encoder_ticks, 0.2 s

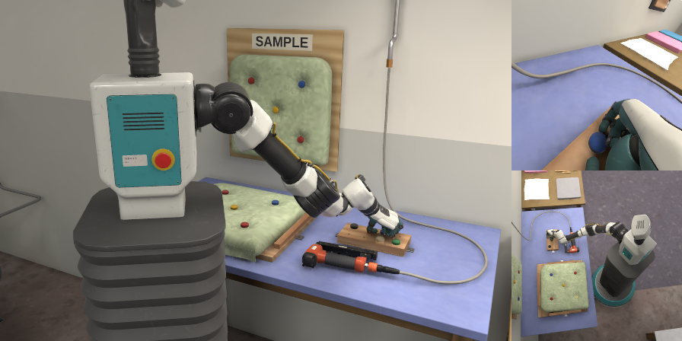R joints 6 42 52 2 -48 106, 352 -711 5, 33 -6 -94, -19 -98 0, 22, tips 17 21 106, 17 73 108, 6 43 74, -10 40 66, -21 39 60. Torso joints 451. Base. Camera -1101 -129 749, 94 -10 -32, -11 -99 -1
2112,2525,2640,2075,1507,3252,22,17,21,106,17,73,108,6,43,74,-10,40,66,-21,39,60,451,0,0,2048

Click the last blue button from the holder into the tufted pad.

2119,2520,2625,2067,1517,3253,23,17,20,106,16,73,108,6,43,74,-10,40,65,-21,39,60,451,0,0,2048
